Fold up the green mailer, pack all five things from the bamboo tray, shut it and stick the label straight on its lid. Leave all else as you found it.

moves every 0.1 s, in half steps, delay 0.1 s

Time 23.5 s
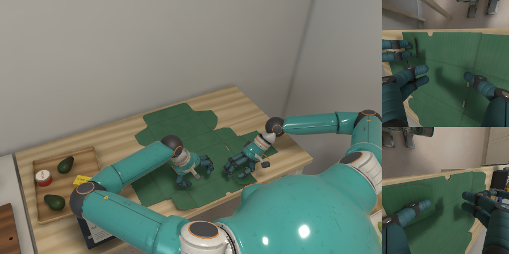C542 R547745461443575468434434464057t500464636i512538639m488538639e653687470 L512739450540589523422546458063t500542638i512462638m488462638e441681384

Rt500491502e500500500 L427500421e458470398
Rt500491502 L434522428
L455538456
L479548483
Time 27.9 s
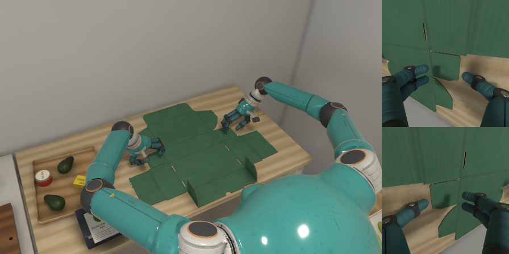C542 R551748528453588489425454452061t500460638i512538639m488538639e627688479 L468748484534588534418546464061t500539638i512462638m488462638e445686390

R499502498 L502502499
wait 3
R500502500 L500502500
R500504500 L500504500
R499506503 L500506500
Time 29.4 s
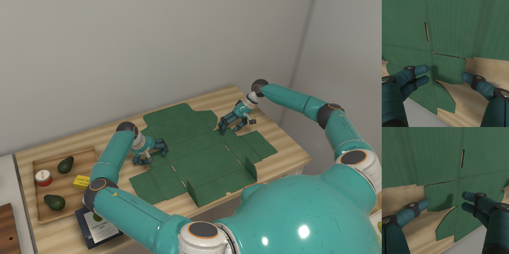C542 R547748527453588491425455452060t500461637i512538639m488538639e625688479 L471749485533588534418545464060t500539637i512462638m488462638e447687392

hold
Rt500500502
R491506493 L511506504
R483502490 L517500508
R479498487 L521496508500502496500t500500502
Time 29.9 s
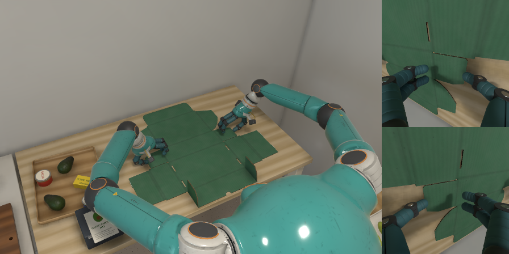C542 R547748527454588491425455451062t500459637i512538639m488538639e625688479 L472749486532588534418544464062t500541637i512462638m488462638e447687393

R482494488499498503500t500504501 L518494507500502496500t500497502
R485490491 L513490505t500494501
R489482494t500510500 L511482506t500491500
R489472494t500512499 L511472506t500488499
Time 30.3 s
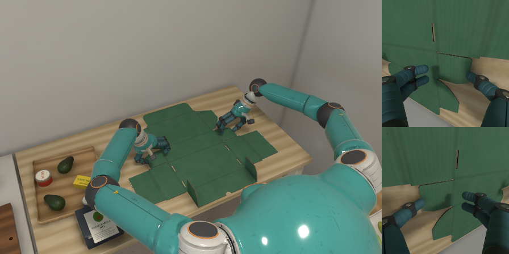C542 R545747526455589491424456451068t500453639i512538639m488538639e625687480 L473747486533589533418544463069t500548640i512462638m488462638e447686393

R486466493t500514498 L514466507t500486498
R480466489t500515497 L519466509t500485497
R477466486t500515497 L524466511t500484497
R485472491t500515497 L516472506t500484496
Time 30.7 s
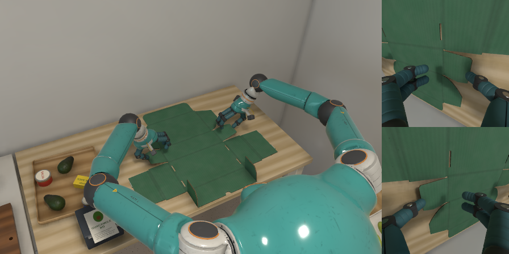C542 R544739525454589492424456451065t500456639i512538639m488538639e626684480 L474740487532588533418544463066t500545639i512462638m488462638e447682394

R511486504t500514498 L492484491t500485497
R532502514 L498498486t500489497
R537518519t500500501 L543500499t500499500e502496504
R527534512t500493501 L593504514t500507502e523496527
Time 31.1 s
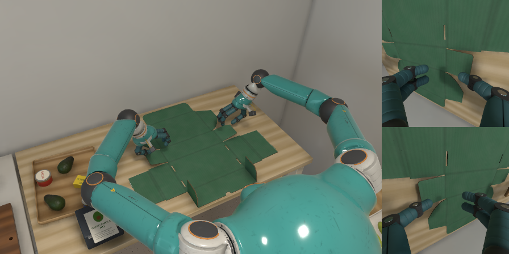C542 R547737527453588490425455451051t500470636i512538639m488538639e628684480 L475737486534588534419545464051t500530635i512462638m488462638e446681393

R514544507t500492501 L614516521t500509502e534504538
R503540501 L607528517
R491534495 L594542510
R480518489498500501500 L569548503
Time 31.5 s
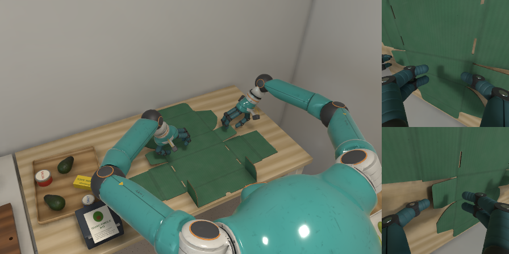C542 R550745528453588490425455451059t500462637i512538639m488538639e627688479 L498741489534588534418545464059t500538637i512462638m488462638e453683401

R469502485497500503500 L538550501
R467486484497498508500e494496502 L514542503
R472466486497498512500e501490502
R474458485495498513500e503490501
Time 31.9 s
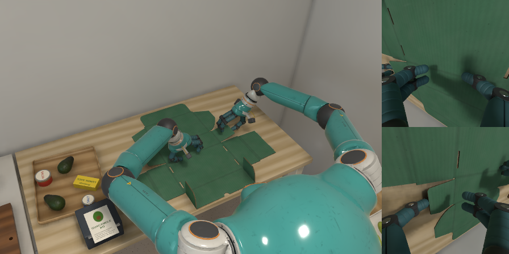C542 R545745525451586489427452452061t500460637i512538639m488538639e626688479 L505749490534588534419546464059t500537636i512462638m488462638e456687402

R471454484495498513500 L502508499t500503502
R465462480495498513500 Lt500503502
R457468477495498513500 Lt500504503
R452482475495498513500 Lt500505503
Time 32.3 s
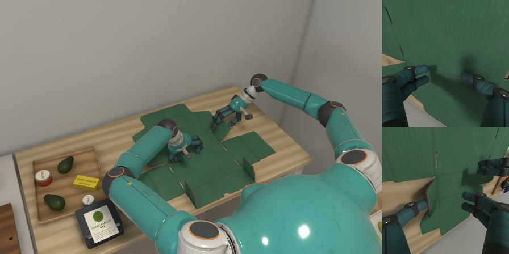C542 R538736521443581485433443452061t500460638i512538639m488538639e626686479 L505749490534588534418545464057t500536636i512462638m488462638e457687403

R449494472493498514500 Lt500506502
R451508471494498511500
R454524474498498505500t500501500 Lt500507502
R458536479
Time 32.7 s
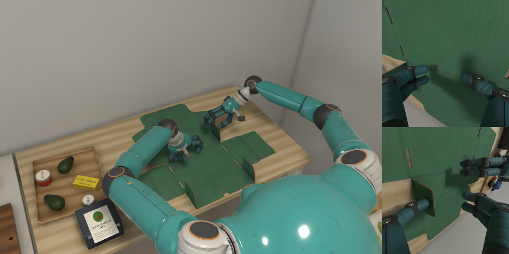C542 R526734515436574481439435454060t500461637i512538639m488538639e621691479 L505749490534588534418545464058t500537636i512462638m488462638e457687403

R467544484t500501499
R480544489t500501499
R488540492
R492532497t500499500e493508499
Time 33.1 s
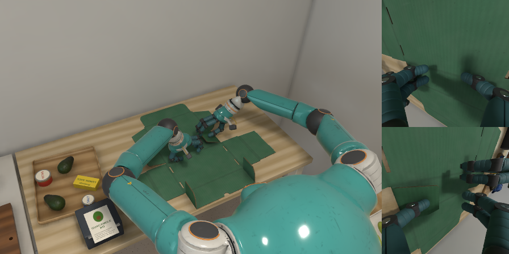C542 R520743511436574480439435454058t500463636i512538639m488538639e617695478 L505749490534588534418545464058t500537636i512462638m488462638e457687403

R496518500e496502500
R498510501t500497502
Rt500495503 Lt500506501
Rt500494503
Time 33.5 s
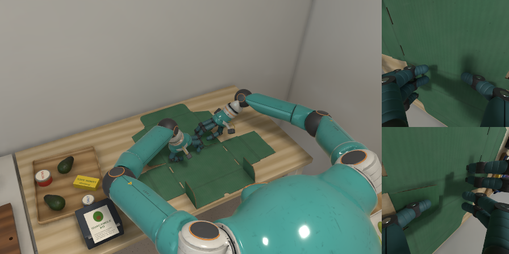C542 R520746511436574481439436453055t500466635i512538639m488538639e616695478 L505749490534588534418545464058t500537636i512462638m488462638e457687403

hold
Rt500493503
L491498495t500506502
Rt500492502 L478470485
L451448482
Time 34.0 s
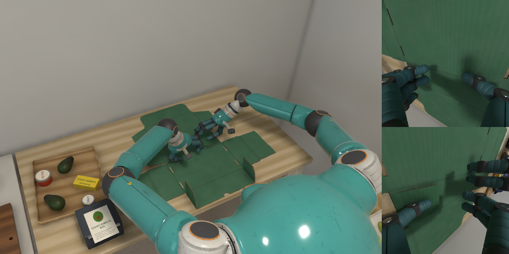C542 R520745511436575481439436453055t500466636i512538639m488538639e616695478 L504748489534588534418545464061t500540637i512462638m488462638e456687402

Rt500491502 L419444483t500499500e456464464
Rt500491502 L394458482t500497500
L388472483
L391490484t500498500
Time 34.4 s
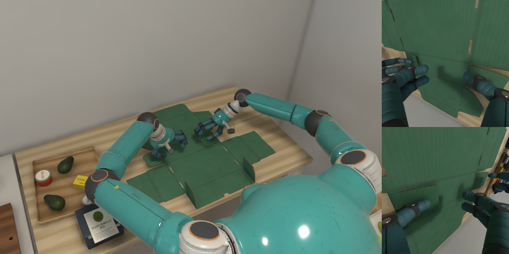C542 R520745511436575481439436453057t500464636i512538639m488538639e616695478 L487737485534588534419546464062t500541638i512462638m488462638e448681395

Rt500491502 L395512484
L418530486
L457544490
L490546498
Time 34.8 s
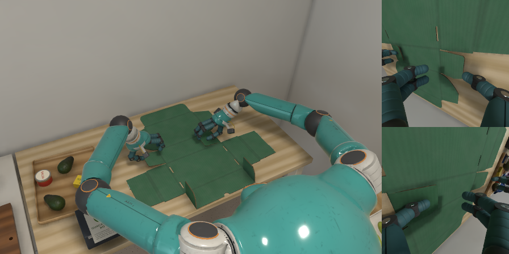C542 R520745511436575481439436453058t500463635i512538639m488538639e616695478 L467741482534588534419546464061t500539638i512462638m488462638e443682388

L509538507e508512508
L519522514
L528504519503498497500
Rt500491503 L530486520506500493500
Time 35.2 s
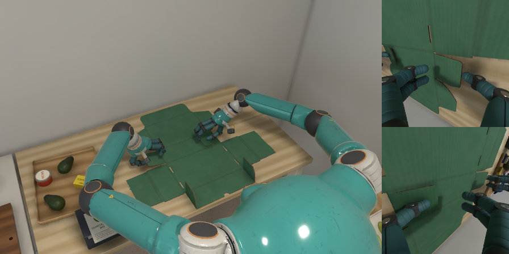C542 R520745511436575481439436453057t500463635i512538639m488538639e616695478 L470747483534588534419546464061t500540638i512462638m488462638e444686389

L527468517506502489500
L524456516508502488500t500499500
L529456518508502488500
L537462521508502488500
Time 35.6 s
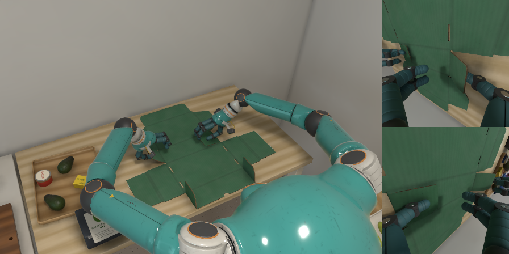C542 R520745511436575481439436453058t500463636i512538639m488538639e616695478 L476740486541583538422554467061t500540638i512462638m488462638e445686390

Rt500490503 L543470525509502490500t500498500
L547480528509502490500
L549492529508502488500e517508519
L549510527507502491500
